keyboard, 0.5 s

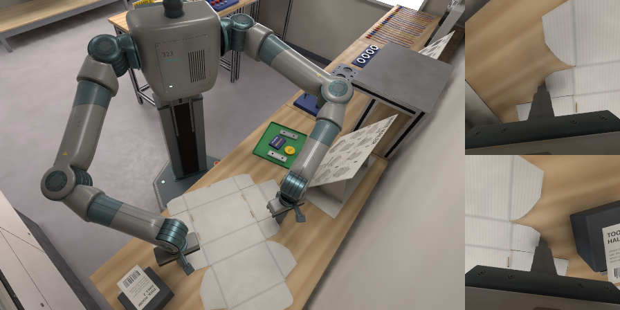R -136 939 248, -1 100 0, -91 -1 -42, 0. L 223 939 411, 1 100 0, -91 1 -42, 0. Base. Camera 954, 3 79 61, 100 -4 0

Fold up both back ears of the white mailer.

R> d15 r35 w8 i2 l5 L> a16 r35 s6 k2 j5
